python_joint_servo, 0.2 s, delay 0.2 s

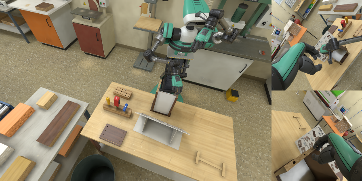R joints 67 29 -47 88 46 -75 24, 616 -98 347, 14 5 -99, 94 31 15, 16, tips 15 31 124, 24 62 125, 6 62 126, -10 40 66, -21 39 59. L joints 124 9 -69 61 -89 96 -157, 467 -44 646, 0 6 -100, -83 56 4, 22, tips 15 -28 124, 24 -66 126, 7 -65 125, -10 -40 66, -21 -39 59. Torso joints 355. Base. Camera 1305 -361 1209, -60 -6 -80, -13 99 3
right.servo_j([1.164, 0.507, -0.819, 1.539, 0.802, -1.315, 0.416])
right.gripper.move(0.016)
right.move_thumb(0.015, 0.031, 0.124)
right.move_index(0.024, 0.062, 0.125)
right.move_middle(0.006, 0.062, 0.126)
right.move_ring(-0.010, 0.040, 0.066)
right.move_little(-0.021, 0.039, 0.059)
left.servo_j([2.164, 0.156, -1.208, 1.071, -1.548, 1.669, -2.740])
left.gripper.move(0.022)
left.move_thumb(0.015, -0.028, 0.124)
left.move_index(0.024, -0.066, 0.126)
left.move_middle(0.007, -0.065, 0.125)
left.move_ring(-0.010, -0.040, 0.066)
left.move_little(-0.021, -0.039, 0.059)
torso.move(0.355)
base.move(0.000, 0.000, 0.000)

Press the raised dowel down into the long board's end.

right.servo_j([1.147, 0.498, -0.841, 1.503, 0.802, -1.312, 0.398])
right.gripper.move(0.019)
right.move_thumb(0.015, 0.032, 0.124)
right.move_index(0.025, 0.069, 0.127)
right.move_middle(0.006, 0.062, 0.125)
right.move_ring(-0.010, 0.040, 0.065)
right.move_little(-0.022, 0.039, 0.059)
left.move_little(-0.022, -0.039, 0.059)
torso.move(0.354)
